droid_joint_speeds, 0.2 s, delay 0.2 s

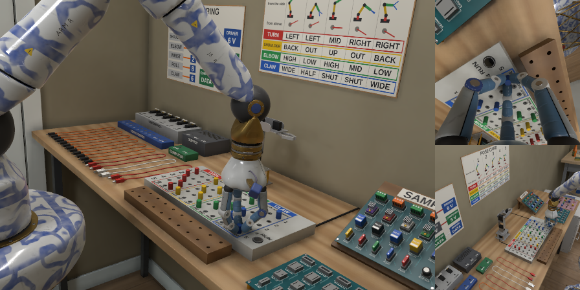R joints 12 34 -9 106 8 41 -147, 490 -154 18, 0 0 -100, -50 86 0, 7, tips 0 -11 146, 11 6 146, -9 5 146. Torso joints 502. Base. Camera -33 -687 415, 62 73 -29, 78 -63 7

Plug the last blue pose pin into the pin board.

[0.00, -0.01, 0.00, 0.00, 0.00, 0.01, 0.00, 0.93, 0.000, -0.035, 0.014, 0.045, 0.023, 0.023, -0.039, 0.021, 0.021, 0.000, 0.000, 0.000, 0.00]
